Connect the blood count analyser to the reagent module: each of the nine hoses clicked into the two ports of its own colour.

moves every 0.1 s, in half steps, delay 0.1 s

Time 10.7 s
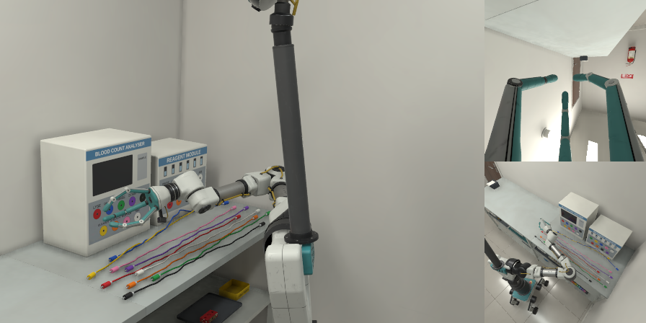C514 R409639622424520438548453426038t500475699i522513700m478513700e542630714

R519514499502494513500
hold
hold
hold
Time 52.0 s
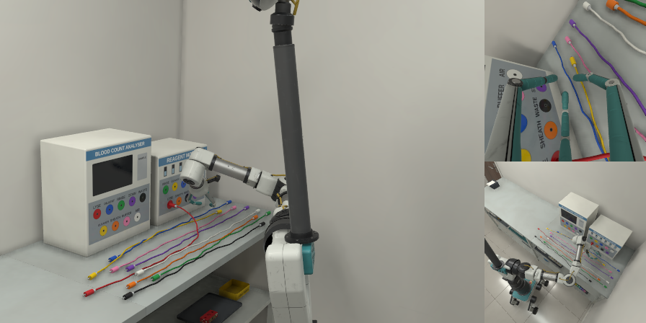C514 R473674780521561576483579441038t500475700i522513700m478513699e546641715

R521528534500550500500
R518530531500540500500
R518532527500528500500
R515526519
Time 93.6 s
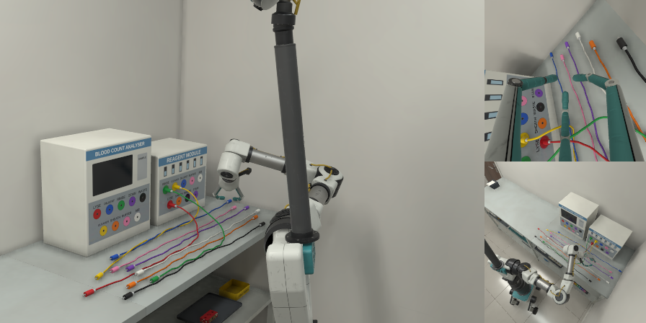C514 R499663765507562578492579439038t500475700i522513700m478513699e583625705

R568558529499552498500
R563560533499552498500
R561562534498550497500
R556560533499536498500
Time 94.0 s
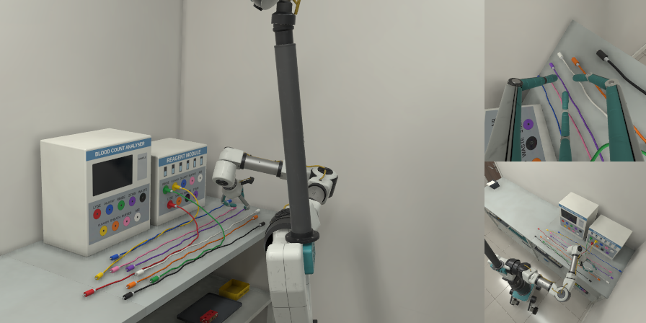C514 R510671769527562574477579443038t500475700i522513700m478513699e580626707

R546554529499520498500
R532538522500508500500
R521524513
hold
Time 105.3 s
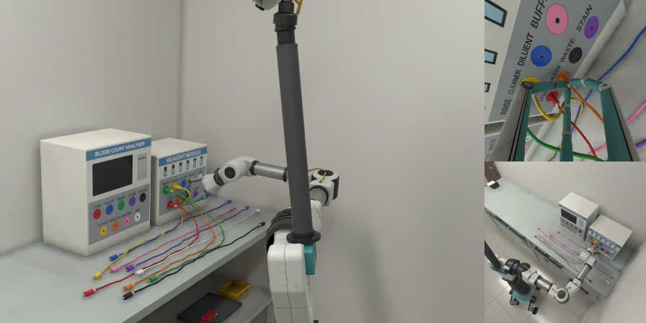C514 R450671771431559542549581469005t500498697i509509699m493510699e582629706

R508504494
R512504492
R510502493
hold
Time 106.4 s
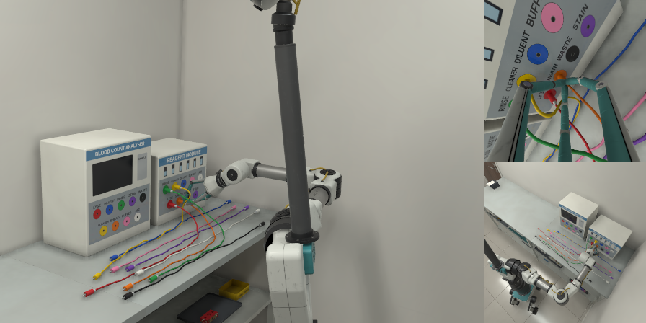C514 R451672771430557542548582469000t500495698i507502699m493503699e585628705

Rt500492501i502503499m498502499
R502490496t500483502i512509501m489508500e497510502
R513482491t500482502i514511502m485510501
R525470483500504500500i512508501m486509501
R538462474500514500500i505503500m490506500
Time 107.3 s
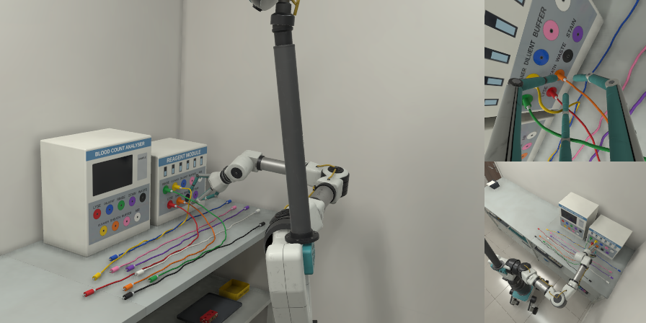C514 R460665767437558551544581462041t500475700i522513699m474516699e591623701

R574476467500554500500m501498500
R575484469499554498500m502497500
R575492472499554498500m503498500
R576498473499554498500
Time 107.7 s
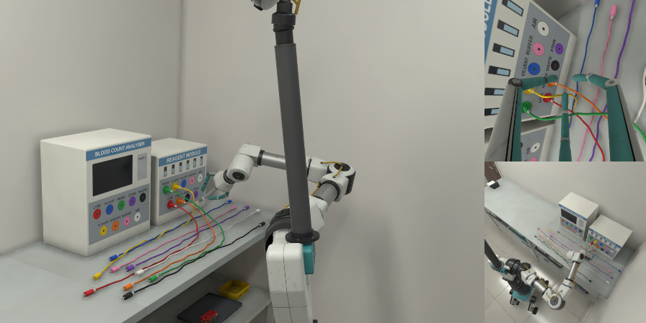C514 R475662762457559568529581449039t500475700i522513699m476513699e595619698

R576504473499554498500
R576508473499552498500m501500500
R573510473497552499500
R574514474497552499500
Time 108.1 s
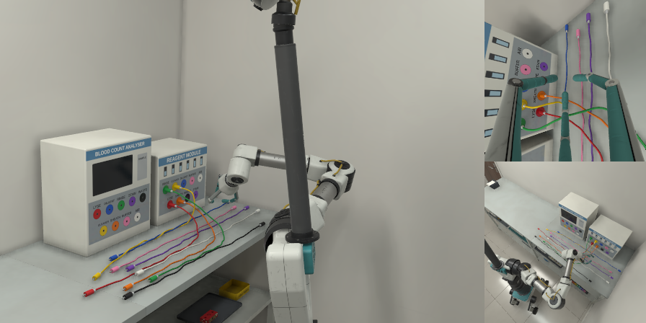C514 R488663759479560577514580442038t500475700i522513699m478513699e593617698

R574518477499554498500e475506517
R572522478499554498500
R573524480499554498500
R572526481499554498500
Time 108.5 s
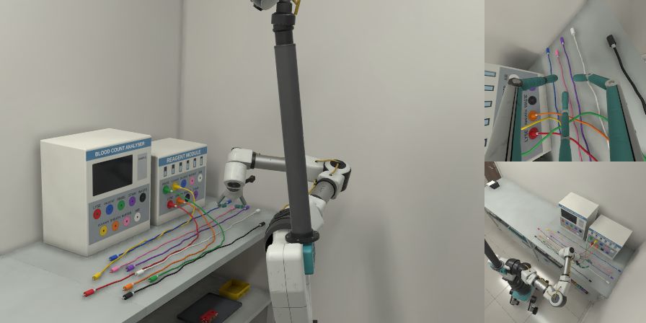C514 R502667756502560580496580440038t500475700i522513699m478513699e589618701

R571528484499552498500
R569530485499552498500e469484511
R568536490499552498500e466468506
R568538493499554498500e462456504
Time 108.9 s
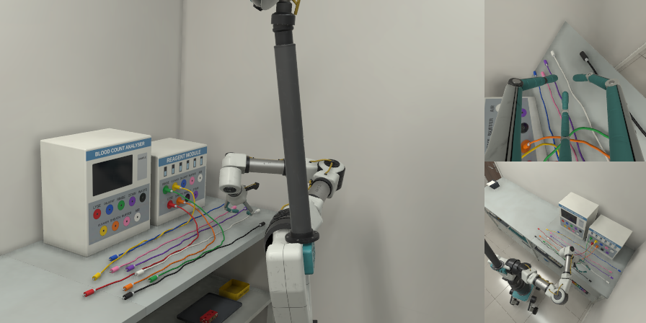C514 R514673753525561575479579443038t500475700i522513699m478513699e585616703

R563542501499546498500e467456501
R553546508497532499500e479456494
R541540511e492464491
R527530508e496478493
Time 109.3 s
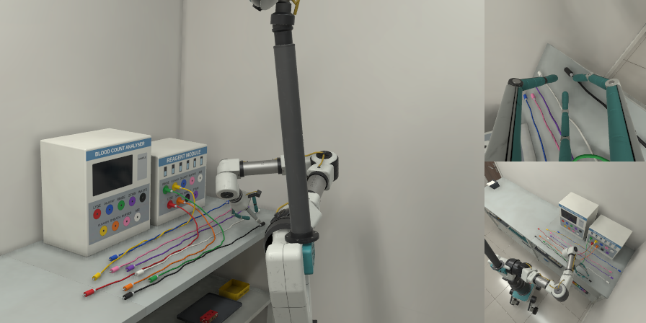C514 R524680754541561568468579448038t500475700i522513699m478513699e581609702

R513516506500502500500
hold
hold
hold
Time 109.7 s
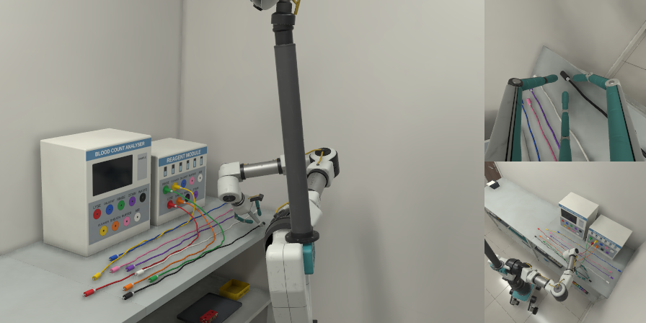C514 R526683755541561567468579448038t500475700i522513699m478513699e580607702

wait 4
R513510516t500506500i495497500m504498500
R522522529i491495500m509495500
R524528532t500506500i496498500
R517526522t500505500i496497500m504498500
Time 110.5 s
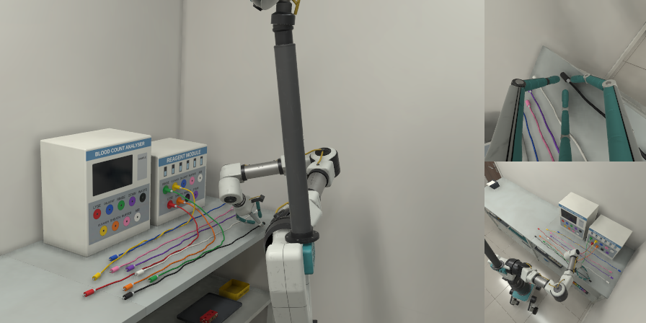C514 R528685759542561567468579448023t500481700i515509699m485509699e581607701

R508520509t500503499i497498499m502499499
R505516504501500502500t500507497i490494497m507496497
R504510502t500501500i499500500m501499500
R507504503t500504499i497498499m504498499
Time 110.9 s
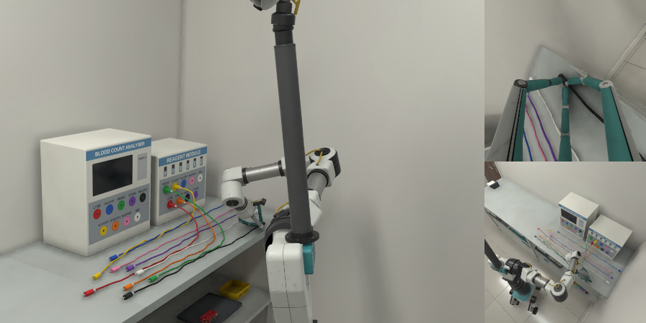C514 R529689760541561567468579448010t500488698i509505698m490506698e581607701

R506498506t500497502i504502502m497502502
hold
Rt500497501i504503502m496502502
R501500497m497502501
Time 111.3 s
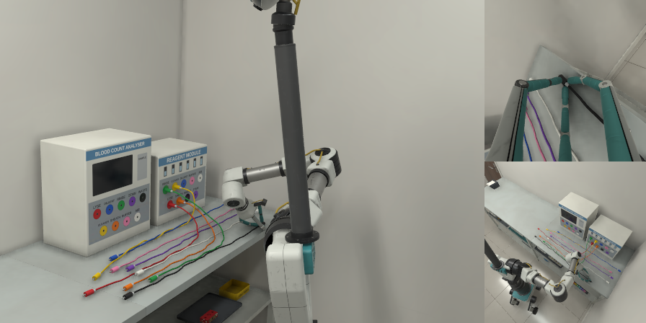C514 R530689761541561567468579448014t500485700i512506699m489506699e581607701

hold
Ri503503501
Rm498503501
Ri503504501
Rm497504501
hold
Rt500505500i496500501m503499501
R502502496i496499500
R501504497t500505500i495499500m505499500
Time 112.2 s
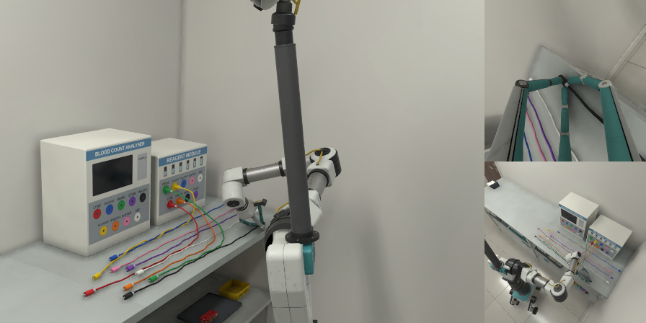C514 R530689761541561567468579448011t500489700i511505700m489505700e581607701

Rt500501499i498500499m503500499
Rt500505498i493498498m508498497
R502500499t500508497i490497496m510497496
R502498496i491497497
R503496498m507497498
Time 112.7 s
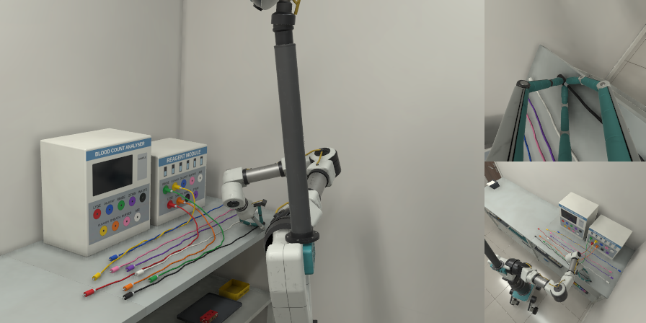C514 R530689761541561568468579448007t500489699i508504699m491504699e581607701

R501494497m508496497
R501490497
R501478497
R500462493
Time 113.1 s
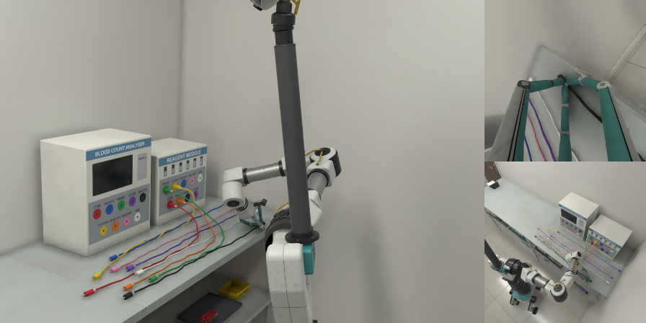C514 R530688761541561567468579448005t500491698i508504699m491504699e581607701

R498452489i492495497m509496497
R496452486t500506498i490495496m510495496
R497462488t500507498i489494496m512494496
R497476492t500508497i487493495m513493495
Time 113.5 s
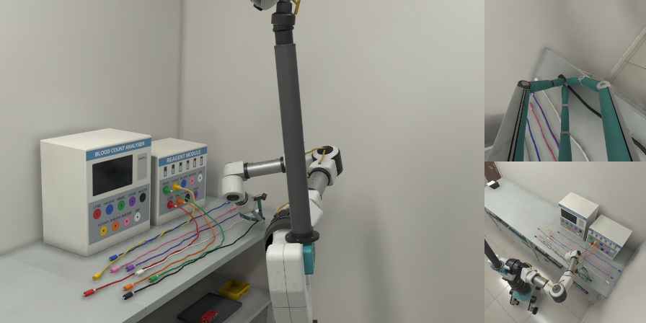C514 R529682760541561567468579448005t500492698i508504699m492504699e583605700

Rt500509497
hold
hold
hold
Re507526507
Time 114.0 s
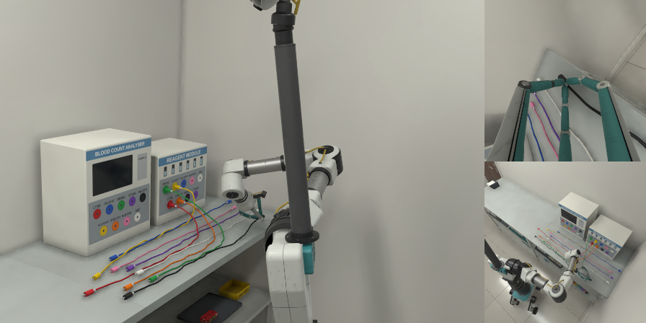C514 R529680759541561567468579448004t500492698i508504699m492504699e583605700

Re512540511
Re516552513
Re513554513
Re512554511
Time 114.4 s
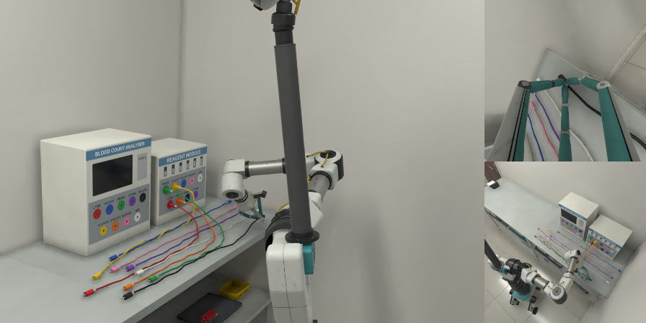C514 R529680759541561567467579448004t500493698i508504699m492504699e585611701

Re509548511
hold
hold
hold
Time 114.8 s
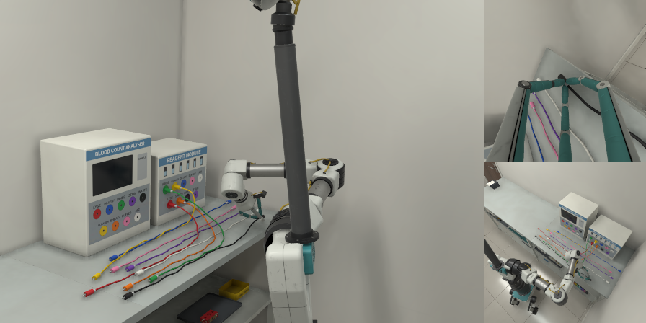C514 R529680759541561567467579448004t500493698i508504699m492504699e587617702

hold
R482486495e483498507
R463478496e464494514
R428470507e430494528
R402468522e408498535
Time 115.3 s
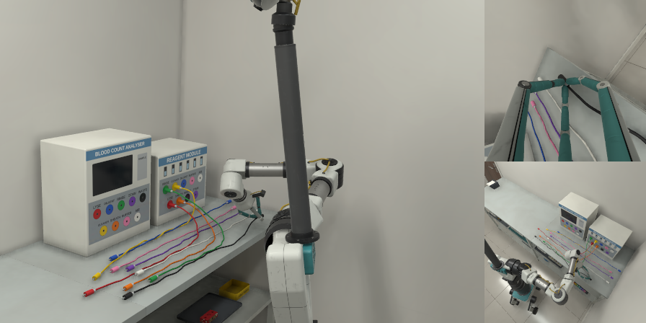C514 R525679759541561568468579448004t500493698i508504699m492504699e582616704

R394472532500494500500e409500532
R402478534500484500500e430494521
R428482526501472502500e469472501
R452484518502462503500e507456486
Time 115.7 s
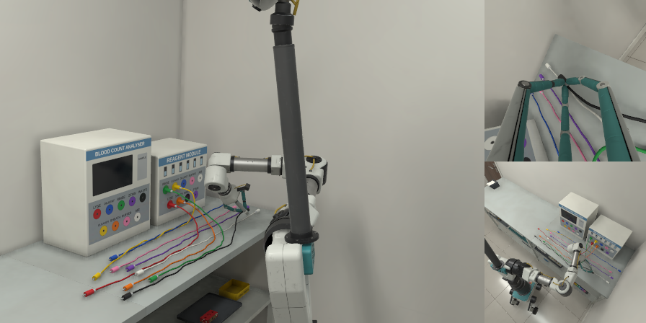C514 R509675765539562569470579446004t500493698i508504699m492504699e570615708

R466486511502454503500
R472488509502452503500
R475490509502450503500
R475490512502450503500
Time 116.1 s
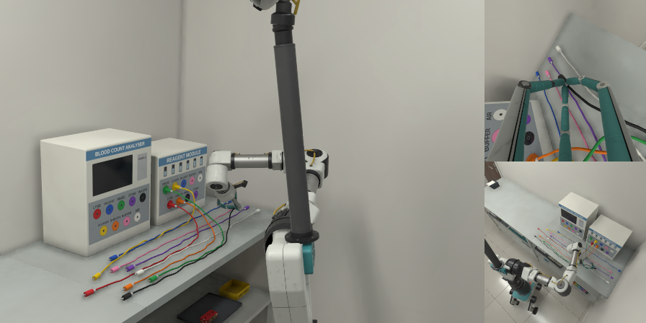C514 R502673767523561576481579442004t500493698i508504699m492504699e573609705

R476490511501450502500
R476488511501450502500
R473488511501452502500
R475488512502452503500
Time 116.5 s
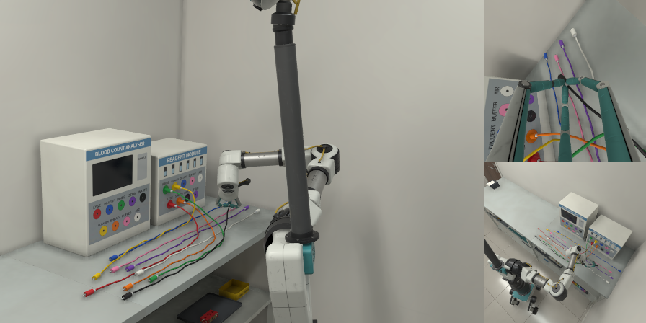C514 R495672770498561580499580439004t500493698i508504699m492504699e584602698

R475488512502452503500
R475490512501450502500
R475488512501450502500
R473488513501450502500
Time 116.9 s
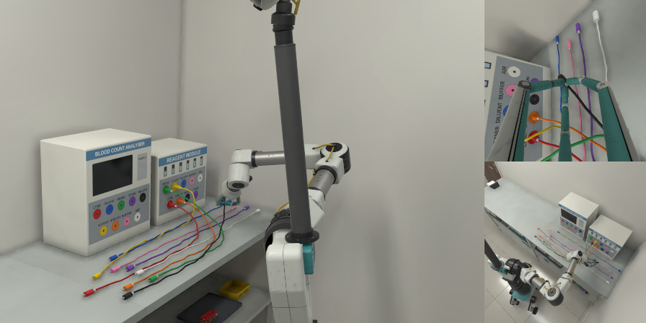C514 R490671772476560576514580442004t500493698i508504699m492504699e591600693

R473488513502450503500
R473488513502450503500
R472490512502450503500
R472490512502452503500
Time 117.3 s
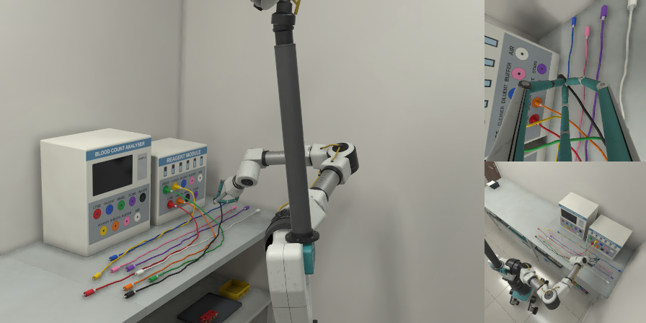C514 R484670774455559567529580448004t500493698i508504699m492504699e595600690

R470490513502452503500
R471492514503452505500
R467500515503452505500
R460508512502454503500
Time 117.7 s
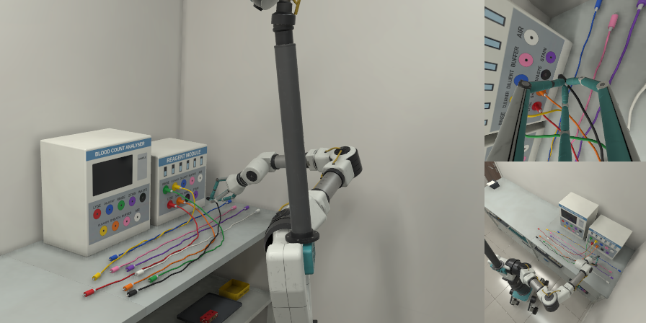C514 R479669775441559555539581456004t500493698i508504699m492504699e598605691

R448514513502466503500
R444514513
R453508512
R470502508
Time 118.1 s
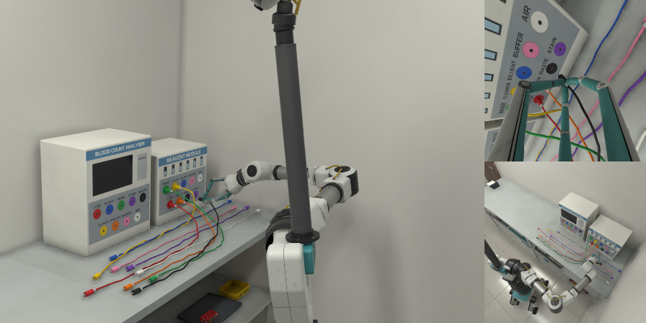C514 R469672778429557542546582466004t500493698i508504699m492504699e595623699

hold
hold
hold
hold
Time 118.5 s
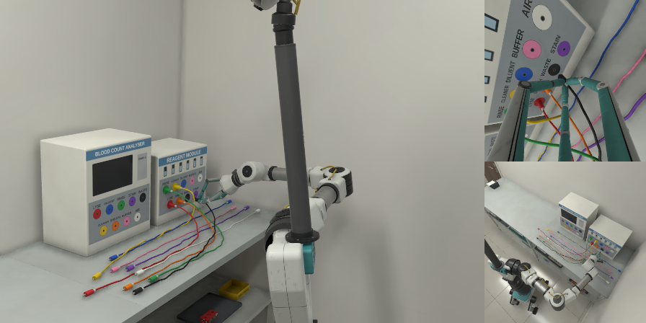C514 R466672779429557542546582466004t500493698i508504699m492504699e594624700

hold
hold
hold
R491498504503498498500
R478498510504498495500
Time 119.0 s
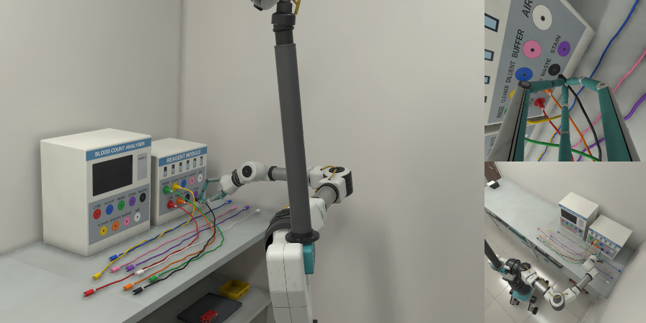C514 R466672779429557542546582467004t500493698i508504699m492504699e594624700

R471498514
R472498512
R479496509
R487494506
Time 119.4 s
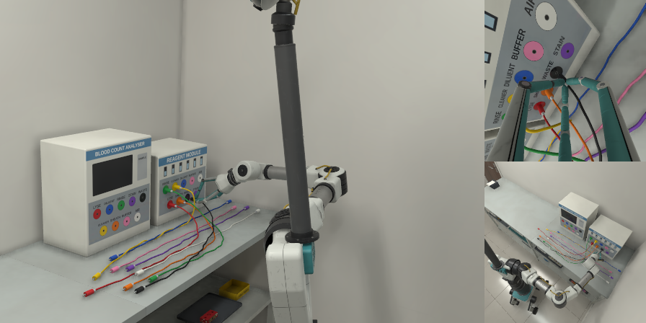C514 R462672782430558542548582468004t500493698i508504699m492504699e589624703

R491494504
R492494503
R488494503
R483494504
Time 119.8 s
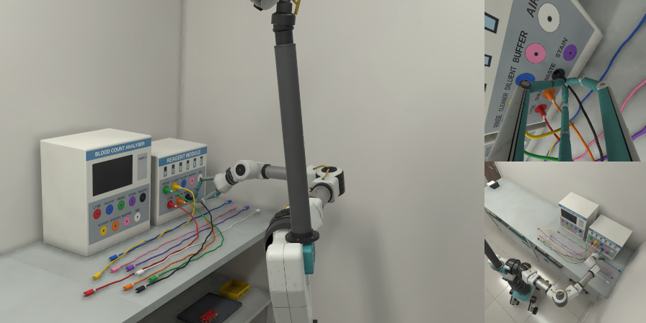C514 R460672783430558542548582468004t500493698i508504699m492505699e587625704

R477492506
R472490509
R472490512501500502500
R473492511i487489494m514490494
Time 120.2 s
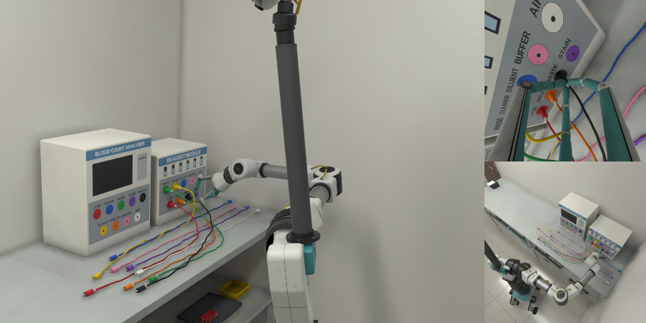C514 R459671784430558542548581468005t500496697i508508699m491508699e585625705

R475496509
R480500506
R493500500
R504504495
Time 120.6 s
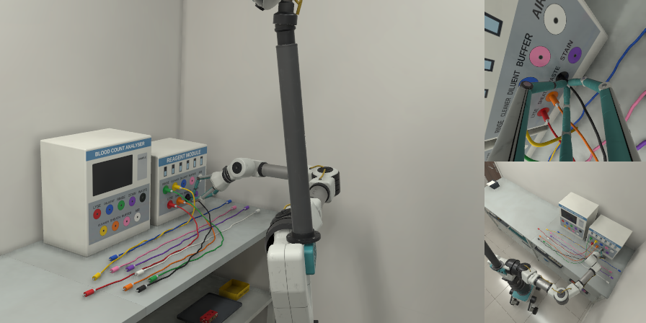C514 R458671785430558542549581468005t500498696i508509699m492509699e583625706

R510504493
R512504492
R509502492
hold
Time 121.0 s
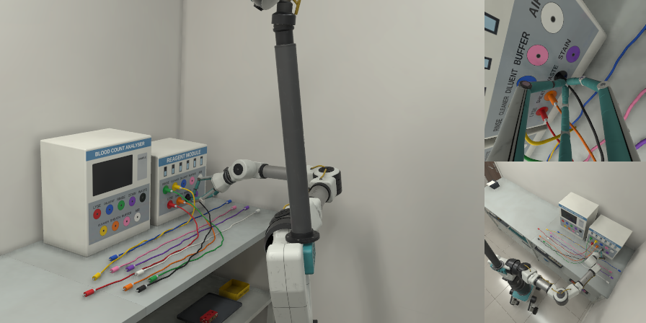C514 R458672784430557542548582468004t500494698i508504699m492505699e585625705

Rt500506498i488494495m512493495
Rt500502500i492498498m507497498
hold
hold
R499498498t500500499i494499498m505499498
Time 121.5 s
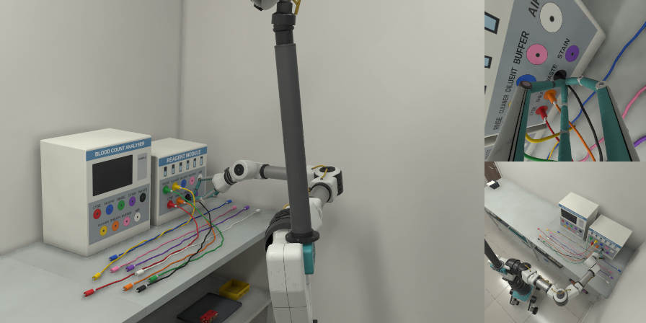C514 R459672784430557542548582468001t500495698i507502699m493502699e586625704

R501496497t500492501i503504500m497504500e496518505
R508488494t500484502i511509501m488509501e503512501
R518478491500502500500t500483502i514511501m486510501
R529468490500512500500i511507501m489507501
R536464493500524500500i505503500
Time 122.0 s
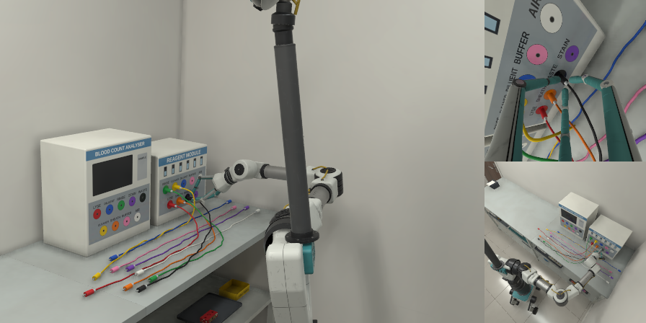C514 R460671783430557543547582468032t500477700i519511700m481511699e588624703

R539464505499536498500t500499500m499501500
R542468515499544498500
R542472530499548498500
R537478538499550498500e467452501
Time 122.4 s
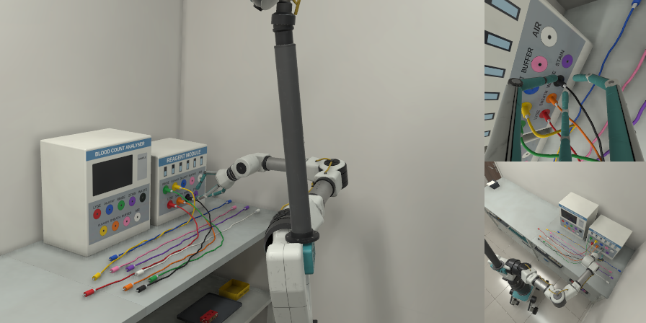C514 R466666785438558553542582460037t500475700i522513700m478513700e589615700

R534484547499552498500
R532490551499554498500
R531496554499554498500
R530498555500554500500
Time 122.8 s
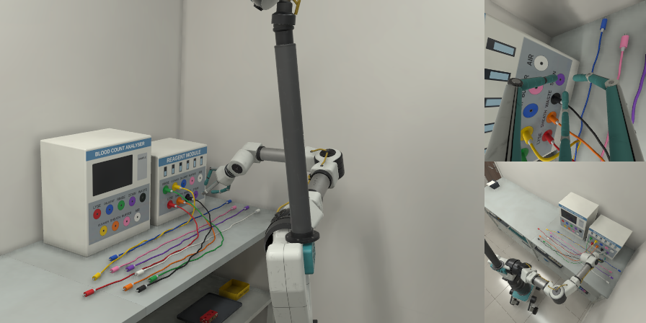C514 R473664793456559567531581449037t500475700i522513700m478513700e584607700

R528502556500554500500
R525506555500554500500
R523512557499554498500
R522516555499552498500
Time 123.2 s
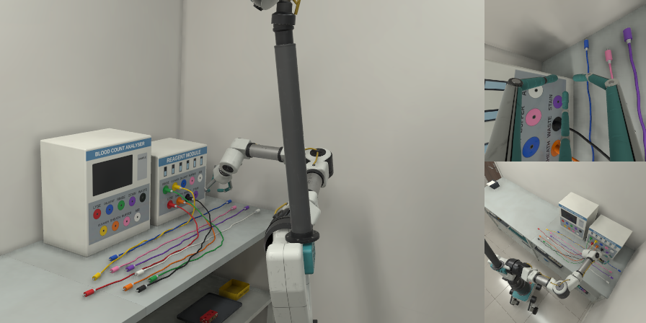C514 R480665804480560578512580442037t500475700i522513700m478513700e572611706

R522522555499552498500
R521526553500552500500
R523532552502552499500
R526538550499552498500
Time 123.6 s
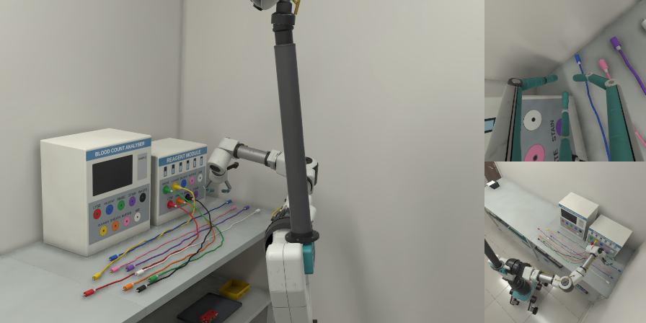C514 R484668814503561579496580440038t500475700i522513700m478513700e559627713

R527542540499548498500e382688511
R522542529497540499500e392618500
R508528519501534497500e410534495
R504518517503528498500e426496497
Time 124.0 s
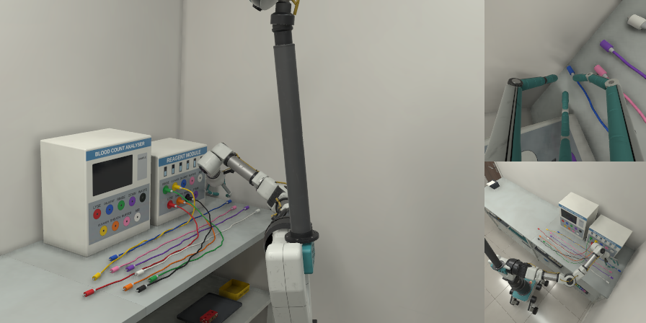C514 R489676821522562575482578440038t500475700i522513700m478513700e546649714

R507524522503522498500e436488497
R511528524502516499500e452486496
R513526520502510499500e466490496
R511518512e474496498
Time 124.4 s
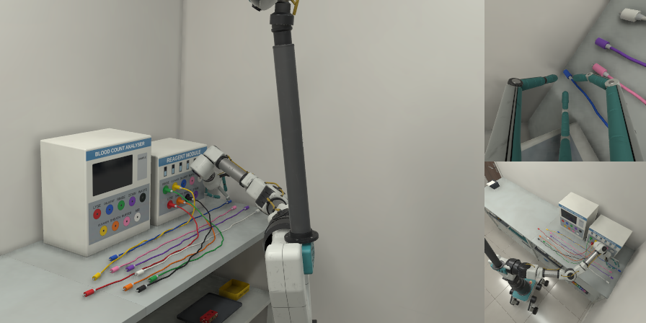C514 R490680824533561572475579444038t500475700i522513700m478513700e536648714

hold
hold
hold
hold
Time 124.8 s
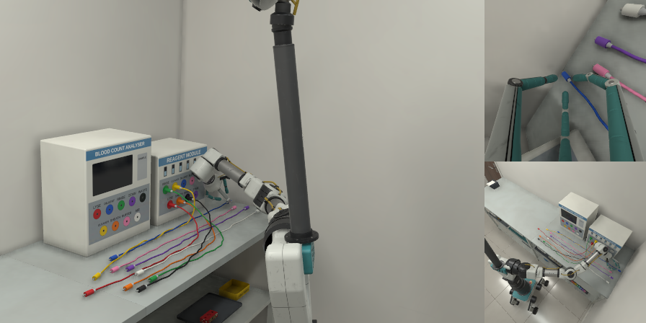C514 R491683826534561571474579445038t500475700i522513700m478513700e535647714

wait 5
R504496495
hold
hold
hold
R503498498t500501500i499500500m501499500
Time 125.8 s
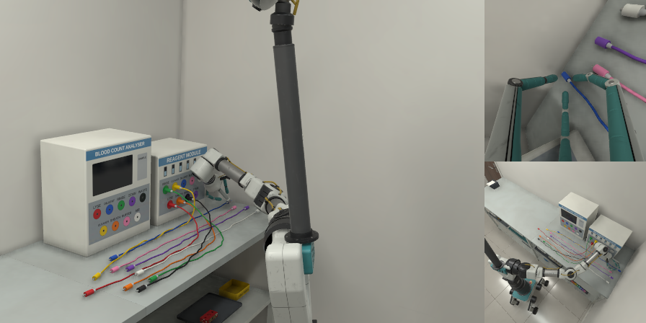C514 R491683826534561571474579445038t500475700i522513700m478513700e535647714

R509510511t500505500i495497500m504497500
R516522520499500503500t500505500i491495500e478498500
R517528522t500505500i496497500m504498500e480500499
R513524516t500505500i496498500m505498500e480498499
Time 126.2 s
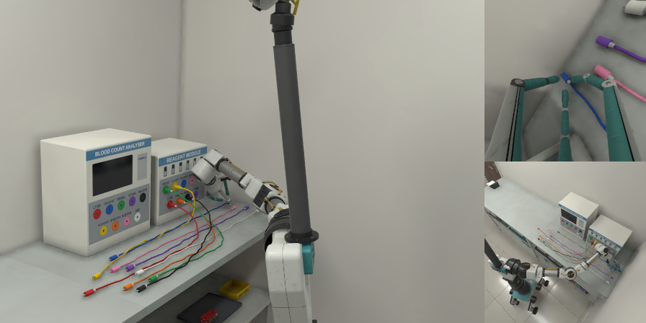C514 R493686829534562571474579444025t500480700i515509700m482510700e534646714

R510516508t500505500i498499500m505498500e484500498
R506512501t500504498i493496498m505497498e481500501
R506508501t500501500i499499500m501499500
R507502503
